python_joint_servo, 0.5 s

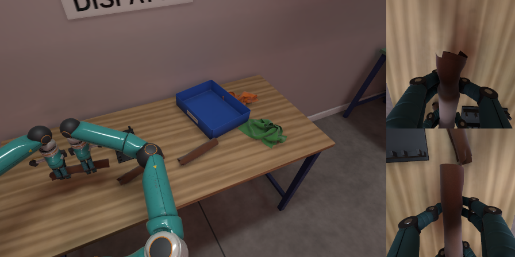R joints 113 38 -63 71 91 -103 -122, 573 -50 126, 0 0 -100, -100 0 0, 25, tips 0 -20 145, 12 22 147, -12 21 147. L joints 127 42 -88 71 -70 89 56, 573 52 126, -1 0 -100, 100 0 -1, 0, tips 0 9 141, 12 -4 143, -12 -10 146. Torso joints 411. Base. Camera -137 -215 977, 63 -28 -72, -39 -92 1
right.servo_j([1.980, 0.665, -1.095, 1.245, 1.584, -1.805, -2.122])
right.gripper.move(0.025)
right.move_thumb(0.000, -0.020, 0.145)
right.move_index(0.012, 0.022, 0.147)
right.move_middle(-0.012, 0.021, 0.147)
left.servo_j([2.211, 0.728, -1.532, 1.242, -1.230, 1.558, 0.973])
left.gripper.move(0.000)
left.move_thumb(0.000, 0.009, 0.141)
left.move_index(0.012, -0.004, 0.143)
left.move_middle(-0.012, -0.010, 0.146)
torso.move(0.411)
base.move(0.000, 0.000, 0.000)

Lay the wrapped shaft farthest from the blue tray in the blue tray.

right.servo_j([1.981, 0.667, -1.094, 1.248, 1.585, -1.807, -2.122])
right.gripper.move(0.010)
right.move_thumb(0.000, 0.011, 0.128)
right.move_index(0.012, -0.005, 0.136)
right.move_middle(-0.012, -0.005, 0.136)
left.servo_j([2.211, 0.731, -1.530, 1.245, -1.228, 1.557, 0.975])
left.move_thumb(0.000, -0.011, 0.131)
left.move_index(0.012, 0.013, 0.135)
left.move_middle(-0.012, 0.012, 0.134)
base.move(0.000, -0.017, 0.004)
